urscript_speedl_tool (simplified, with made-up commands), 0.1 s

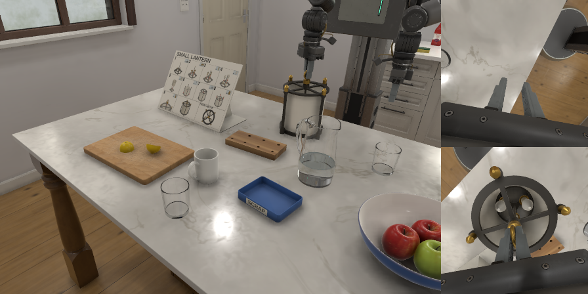R 353 383 1292, 0 100 0, 39 0 -92, 7. L 664 440 1189, 0 100 1, 54 -1 84, 28. Base. Camera 622, 0 48 87, 100 0 0

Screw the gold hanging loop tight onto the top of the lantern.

right: speedl(in_tool([-0.010, -0.004, 0.010, -0.01, 0.02, -0.02]), a=5)
right: rq_move(254)
left: speedl(in_tool([0.000, 0.000, 0.000, 0.00, 0.00, 0.00]), a=5)
left: rq_move(190)
set_base([0.000, 0.000, 0.00])
